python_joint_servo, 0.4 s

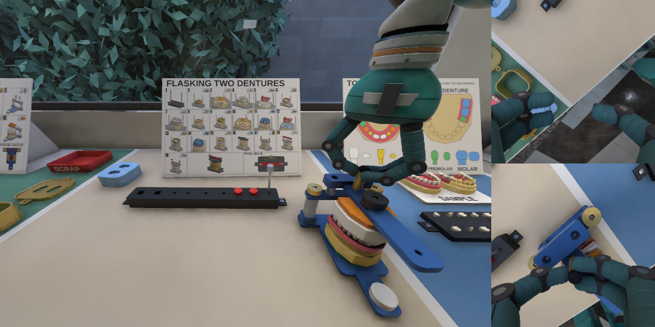R joints 72 57 -59 111 -96 95 14, 415 -178 931, -2 0 -100, -61 -79 2, 2, tips 0 -12 129, 12 7 130, -12 8 130. L joints 79 102 -63 126 -73 86 -95, 328 356 1040, 0 -1 -100, -74 -67 1, 39, tips 0 28 129, 12 -28 130, -12 -28 130. Torso joints 485. Base. Head 0 28. Camera 199 0 1069, 88 0 -47, 0 -100 0
right.servo_j([1.251, 0.997, -1.024, 1.929, -1.669, 1.653, 0.252])
right.gripper.move(0.002)
right.move_thumb(0.000, -0.012, 0.129)
right.move_index(0.012, 0.007, 0.130)
right.move_middle(-0.012, 0.008, 0.130)
left.servo_j([1.386, 1.787, -1.102, 2.195, -1.269, 1.506, -1.653])
left.gripper.move(0.039)
left.move_thumb(0.000, 0.028, 0.129)
left.move_index(0.012, -0.028, 0.130)
left.move_middle(-0.012, -0.028, 0.130)
torso.move(0.485)
base.move(0.000, 0.000, 0.000)
head.move(0.000, 0.488)

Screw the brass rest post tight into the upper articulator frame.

right.servo_j([1.210, 1.000, -0.977, 1.939, -1.685, 1.657, 1.192])
right.gripper.move(0.000)
right.move_thumb(0.000, -0.010, 0.129)
right.move_index(0.012, 0.005, 0.129)
right.move_middle(-0.012, 0.005, 0.128)
left.move_thumb(0.000, 0.029, 0.129)
